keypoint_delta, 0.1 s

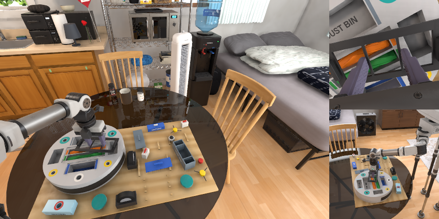R -302 536 446, 2 100 0, 100 -2 -7, 53. Base. Camera 655, 0 61 79, 100 0 0

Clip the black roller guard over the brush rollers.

R466505490508499489488501510 B500500500
